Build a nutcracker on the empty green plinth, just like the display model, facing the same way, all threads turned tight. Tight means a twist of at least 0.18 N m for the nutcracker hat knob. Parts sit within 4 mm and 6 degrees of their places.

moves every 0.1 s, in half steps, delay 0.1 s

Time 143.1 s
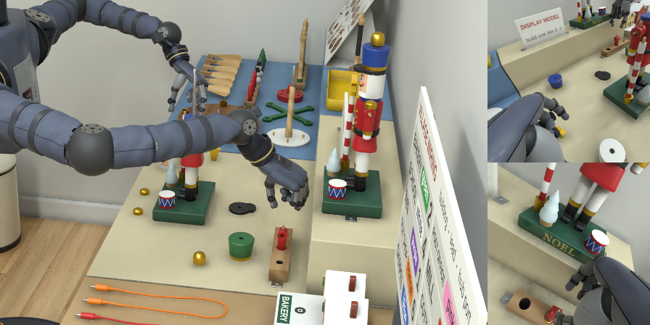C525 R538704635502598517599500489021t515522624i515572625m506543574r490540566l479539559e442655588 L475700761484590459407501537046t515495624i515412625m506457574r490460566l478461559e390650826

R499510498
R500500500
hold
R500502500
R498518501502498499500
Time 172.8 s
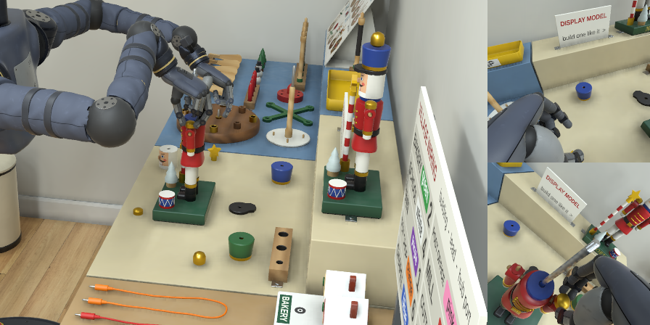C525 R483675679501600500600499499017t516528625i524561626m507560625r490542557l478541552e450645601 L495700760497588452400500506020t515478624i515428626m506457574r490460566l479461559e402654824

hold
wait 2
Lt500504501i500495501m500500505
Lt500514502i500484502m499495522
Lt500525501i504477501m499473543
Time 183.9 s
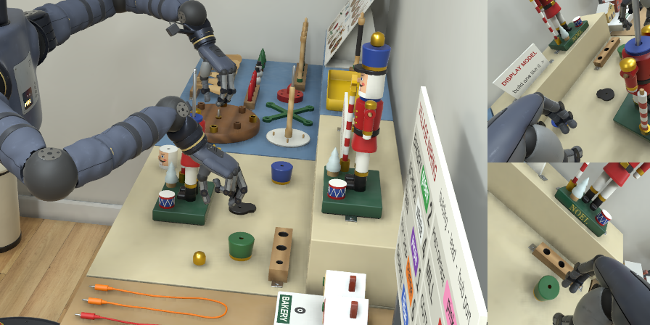C525 R502700635500600500600500499038t516521625i524573626m507573625r490540566l479539560e428658571 L495685740492599490420500561025t515473625i524433625m507433626r490460566l479461560e421641815

L503572570497532503500
L503572558496532502500e493526505
L502570545497534503500e507524497
L501566532497536503500e521522489
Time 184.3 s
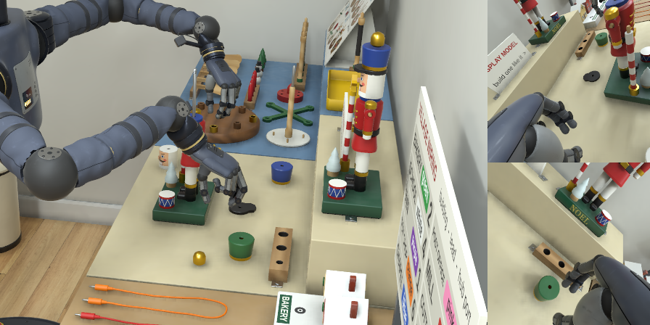C525 R502700635500600500600500499038t516521625i524573626m507573625r490540566l479539560e428658571 L495700755487599490437500578025t515473625i524433625m507433626r490460566l479461560e419648816

L501562519497536503500
L500556511500536504500
L500548504500532504500
L501528502499518503500
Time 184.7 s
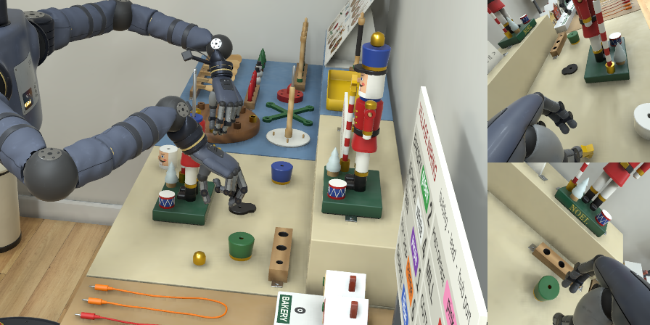C525 R502700635500600500600500499038t516521625i524573626m507573625r490540566l479539560e428658571 L495714759481598492461500592025t515473625i524433625m507433626r490460566l479461560e426653812

L500508500500506500500
hold
hold
L502524504500500500500
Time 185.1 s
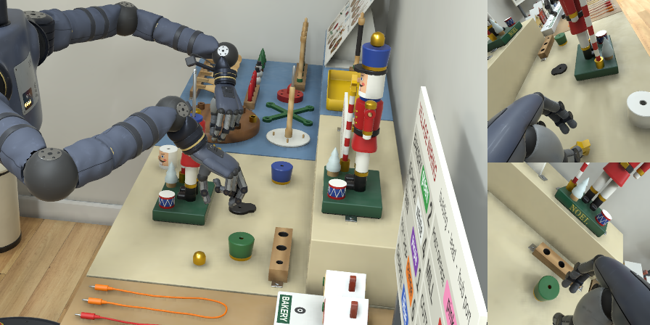C525 R502700635500600500600500499038t516521625i524573626m507573625r490540566l479539560e428658571 L495716759481598493466500594025t515473625i524433625m507433626r490460566l479461560e427654811

L503546503t500495500i500504500m500505500
L501550502t500494500i500505500m500506500
L500542500t500494500i500505500m500506500
L500524500t500495500i500505500m500506500
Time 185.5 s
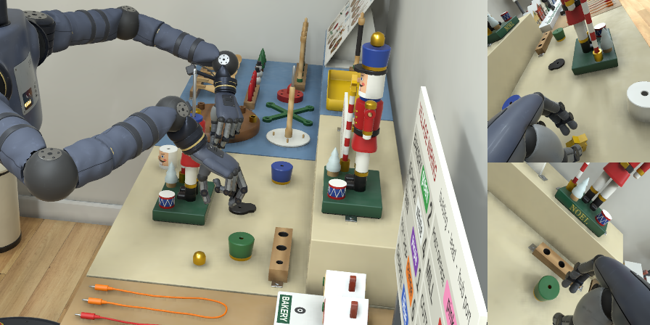C525 R502700635500600500600500499038t516521625i524573626m507573625r490540566l479539560e428658571 L496725760480598493466500594016t515469625i524437626m507438626r490460566l479461560e428658810

Lt500495500i500505500m500506500
Lt500495500i500506500m500506500
Lt500498499i500502499m500502499
Lt500493498i499502499m499503498r500500499
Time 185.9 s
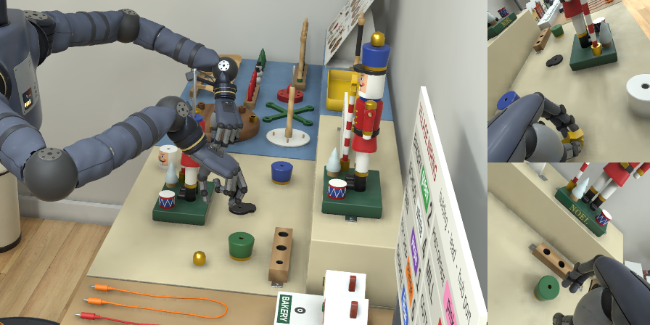C525 R502700635500600500600500499038t516521625i524573626m507573625r490540566l479539560e428658571 L496726759481598493466500594009t515466626i524442626m507443627r490460566l479461560e428658810

Lt501488496i499503498m499505497r500500497l500500498
Lt501486495i499505498m499506497
Lr500500497l501500497
Li499506498m500507497r500500497
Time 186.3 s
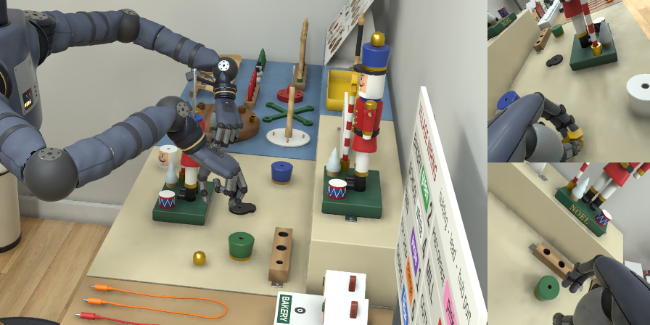C525 R502700635500600500600500499038t516521625i524573626m507573625r490540566l479539560e428658571 L496726759481598493466500594008t515465624i524441625m506443626r490460564l479461558e428658810

Lt501488496r500500497l501500498
L500496500r500500497l500500498
L498478501
L498454501500498500500r500499497l500500498e490478508
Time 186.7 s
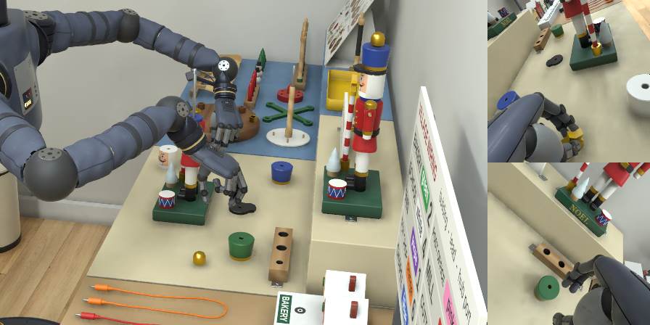C525 R502700635500600500600500499038t516521625i524573626m507573625r490540566l479539560e428658571 L496726759480598493466500594008t515465624i524441625m507443626r490460560l479461555e428658810

L499428498500492500500e487466514
Re499500498 L498410494500488500500r500499498l500499498e481462517
L494400490500484500500e475464519
L490394487500480500500r499499498l500499498e473462518
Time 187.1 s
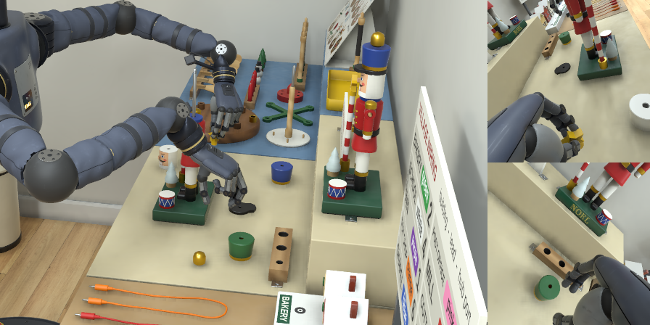C525 R502700635500600500600500499038t516521625i524573626m507573625r490540566l479539560e428658571 L495709759481598492459500591008t515465624i524441625m507443626r490459558l479460553e424650814

L484398478500474500500e470464517
L481404469500468500500
L477420460498464501500r500498499l500499499
L472436453498464501500
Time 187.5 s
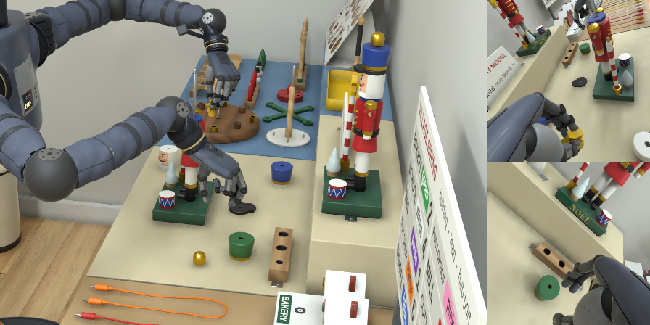C525 R502700635500600500600500499038t516521625i524573626m507573625r490540566l479539560e428659571 L492687753484598488441500580008t515465624i524441625m507443626r490458556l478459551e417643817

L468456449499464503500
L468468444501462502500
L471474441500462500500
L472474438498462501500
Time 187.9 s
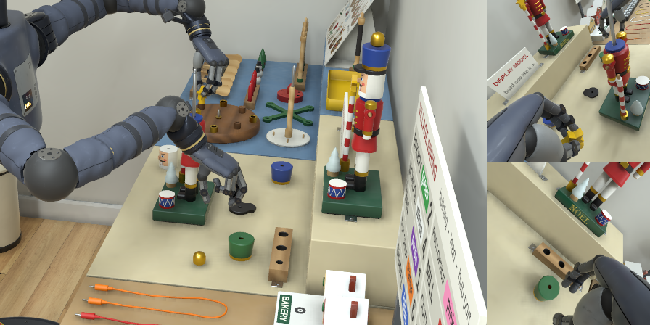C525 R502700635500600500600500499038t516521625i524573626m507573625r490540566l479539560e428659571 L485678741488598484421500561008t515465624i524441625m507443626r490457555l478458550e414639818

L472472434498462501500
L476472428500462500500
L480472422500462500500e549452462
L485474417498462501500e559446449
